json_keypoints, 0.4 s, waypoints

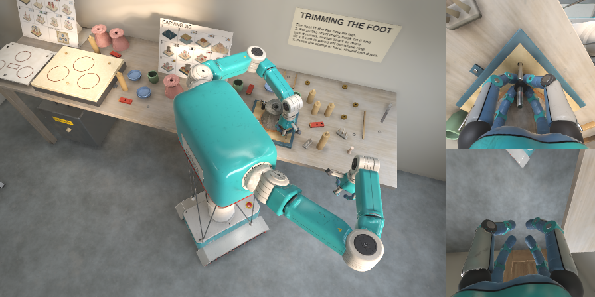R 351 -373 189, 0 0 -100, 100 -7 0, 27, tips 0 -20 123, 21 0 123, 0 20 123, -20 0 123. L 382 41 56, 0 1 -100, -71 -70 -1, 16, tips 0 14 122, 14 0 123, 0 -15 123, -15 0 123. Base. Camera -276 -544 1256, 24 46 -86, 88 -47 0
{"right": {"points": [351.0, -372.9, 308.9, 327.8, -371.5, 188.8, 374.8, -374.7, 188.9], "thumb": [0.0, -20.3, 122.6], "index": [20.6, 0.0, 123.1], "middle": [0.0, 20.3, 123.0], "ring": [-20.2, 0.0, 122.9]}, "left": {"points": [381.8, 40.6, 176.3, 369.5, 29.0, 56.1, 394.9, 54.0, 56.4], "thumb": [0.0, 14.3, 122.4], "index": [14.3, 0.0, 123.4], "middle": [0.0, -14.8, 122.8], "ring": [-14.7, 0.0, 122.8]}, "base": [0.0, 0.0, 0.000]}

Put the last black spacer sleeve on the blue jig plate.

{"right": {"points": [350.9, -372.9, 308.9, 327.5, -371.5, 188.9, 374.8, -374.7, 189.0], "thumb": [0.0, -20.1, 122.6], "index": [20.1, 0.0, 123.0], "middle": [0.0, 20.0, 123.0], "ring": [-19.9, 0.0, 122.9]}, "left": {"points": [381.8, 40.7, 176.3, 366.5, 26.0, 56.2, 397.9, 57.1, 56.5], "thumb": [0.0, 19.1, 122.4], "index": [19.0, 0.0, 123.3], "middle": [0.0, -19.1, 122.7], "ring": [-19.1, 0.0, 122.7]}, "base": [-0.3, 0.0, 0.000]}
